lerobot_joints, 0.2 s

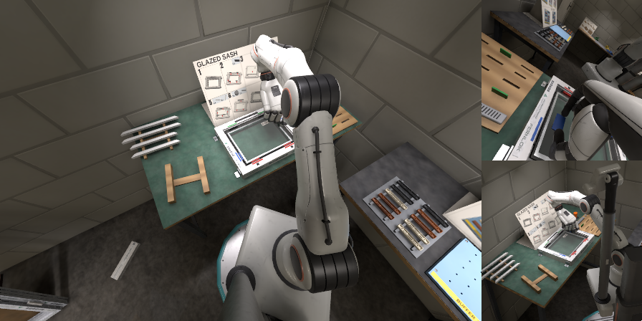R joints -27 50 61 -57 131 117, 599 208 61, 1 1 -100, -73 -68 -1, 19, tips 24 37 155, 24 92 157, 9 64 89, -14 61 79, -31 60 72. Torso joints 470. Base. Camera 4 179 698, 46 15 -88, 32 -95 0
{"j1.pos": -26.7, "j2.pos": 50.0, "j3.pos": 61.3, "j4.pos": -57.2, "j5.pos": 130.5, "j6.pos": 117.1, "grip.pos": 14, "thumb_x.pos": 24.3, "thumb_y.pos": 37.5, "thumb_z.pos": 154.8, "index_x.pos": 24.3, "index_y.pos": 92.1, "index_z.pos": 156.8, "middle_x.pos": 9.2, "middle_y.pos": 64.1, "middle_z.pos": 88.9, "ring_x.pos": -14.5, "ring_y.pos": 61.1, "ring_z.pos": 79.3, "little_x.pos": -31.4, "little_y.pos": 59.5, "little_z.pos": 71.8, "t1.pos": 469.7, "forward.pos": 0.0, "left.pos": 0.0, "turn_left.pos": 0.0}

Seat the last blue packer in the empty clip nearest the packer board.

{"j1.pos": -27.1, "j2.pos": 49.2, "j3.pos": 61.7, "j4.pos": -57.4, "j5.pos": 131.3, "j6.pos": 117.0, "grip.pos": 3, "thumb_x.pos": 24.9, "thumb_y.pos": 42.9, "thumb_z.pos": 153.2, "index_x.pos": 25.4, "index_y.pos": 86.7, "index_z.pos": 154.6, "middle_x.pos": 9.2, "middle_y.pos": 63.4, "middle_z.pos": 88.6, "ring_x.pos": -14.8, "ring_y.pos": 61.5, "ring_z.pos": 79.0, "little_x.pos": -30.9, "little_y.pos": 59.5, "little_z.pos": 71.8, "t1.pos": 469.9, "forward.pos": 0.1, "left.pos": -0.1, "turn_left.pos": 0.0}
